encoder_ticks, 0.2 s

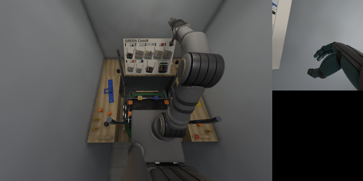R joints 2 17 -8 92 -20 -6 -35, 666 -108 512, 62 -60 -50, 77 56 29, 34, tips 13 16 104, 20 63 105, 6 62 105. Torso joints 509. Base. Head 0 62. Camera 4 159 842, 47 0 -88, 0 -100 0
2071,2240,1956,3091,1821,1983,1648,34,13,16,104,20,63,105,6,62,105,509,0,0,2048,2047,2753

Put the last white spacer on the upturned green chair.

2250,2318,2176,2919,1802,2197,1684,34,13,16,104,20,63,105,6,62,105,509,0,0,2048,2047,2753
